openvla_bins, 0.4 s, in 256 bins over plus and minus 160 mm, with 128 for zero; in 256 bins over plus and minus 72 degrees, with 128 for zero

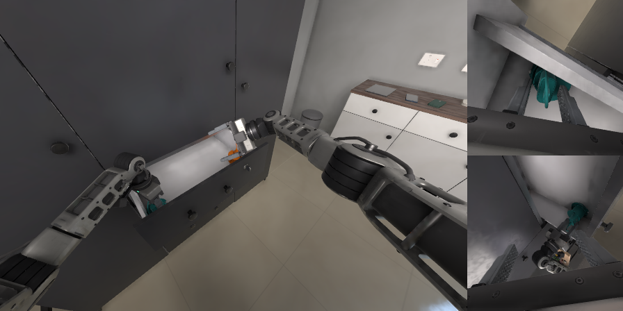R -55 -34 586, -89 35 30, 40 91 13, 94. L -293 180 610, 3 75 66, -85 -32 41, 42. Base. Head 6 42. Camera 623, 0 -74 -67

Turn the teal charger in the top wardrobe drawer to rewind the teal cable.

128 128 128 128 128 128 218 128 125 124 128 128 128 101 128 128 128 128 128
